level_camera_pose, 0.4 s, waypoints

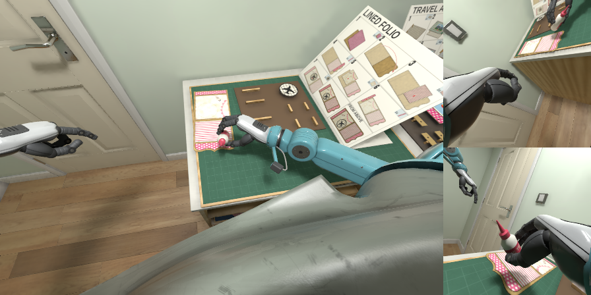R 10 437 293, -71 70 10, -52 -61 59, 29, tips 15 23 125, 21 67 125, 4 67 125. L -380 374 198, 2 100 4, -43 4 -90, 0, tips 32 -78 94, 29 -110 121, 5 -40 64. Base. Camera 532, 0 86 50, 100 0 0
R502609323429570510448439559029t500500500i500500500m500500500 L405594299502600504457504410000t500500500i500500500m500500500 B500500500

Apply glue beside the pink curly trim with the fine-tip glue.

R497607332436572529432430523014t501510498i500494499m500497499 L405594300
